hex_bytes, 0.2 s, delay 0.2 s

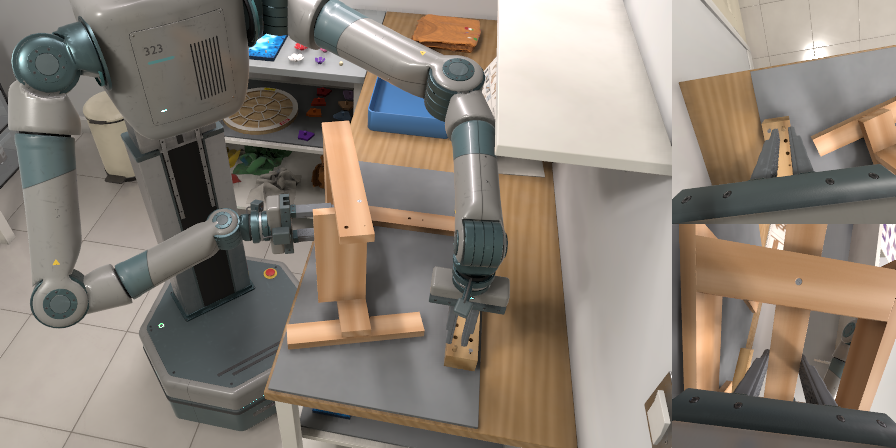R 16 859 871, 100 -1 9, -1 -100 6, 50. L 221 924 620, 0 100 0, -98 0 22, 17. Base. Camera 1818, -1 71 71, 100 1 0

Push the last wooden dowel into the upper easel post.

800800800800800800B0E80B7FA8AE7FE7FE7F2DDC800800800
